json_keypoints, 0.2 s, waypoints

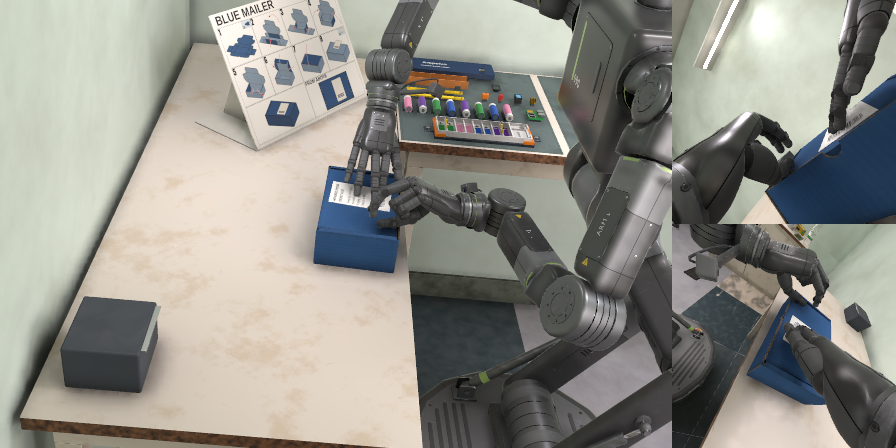R 390 -106 878, 0 -3 -100, 15 99 -3, 31, tips 56 104 74, 28 144 97, 18 156 97, -17 146 96, -40 124 84. L 399 85 912, 83 18 -53, -54 4 -84, 14, tips 15 -35 123, 24 -64 125, 6 -64 125, -10 -40 66, -21 -39 60. Base. Camera 550 1308 1694, -5 -83 -55, -100 0 9
{"right": {"points": [390.3, -102.4, 997.8, 386.2, -131.4, 878.7, 394.0, -81.1, 877.1], "thumb": [55.7, 104.0, 74.0], "index": [28.2, 143.7, 96.5], "middle": [18.0, 156.0, 97.3], "ring": [-17.1, 145.8, 96.0], "little": [-40.1, 124.2, 83.8]}, "left": {"points": [299.7, 62.9, 974.8, 390.2, 85.4, 897.3, 408.7, 84.2, 926.2], "thumb": [15.0, -34.8, 123.1], "index": [23.8, -64.2, 125.4], "middle": [6.0, -63.9, 125.2], "ring": [-9.5, -39.9, 66.2], "little": [-21.0, -38.8, 59.7]}, "base": [0.0, 0.0, 0.000]}

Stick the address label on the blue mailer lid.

{"right": {"points": [412.5, -102.0, 993.8, 406.9, -133.2, 875.6, 414.7, -86.5, 872.4], "thumb": [55.6, 103.8, 74.7], "index": [26.2, 143.7, 96.5], "middle": [10.0, 148.0, 107.3], "ring": [-19.1, 143.8, 99.0], "little": [-40.5, 124.1, 84.5]}, "left": {"points": [300.1, 62.3, 970.8, 385.2, 85.4, 885.4, 413.6, 83.4, 928.8], "thumb": [17.0, -16.8, 126.1], "index": [24.1, -63.5, 125.3], "middle": [6.0, -64.3, 125.2], "ring": [-9.6, -39.9, 66.3], "little": [-20.7, -38.8, 59.8]}, "base": [0.2, -0.1, 0.000]}
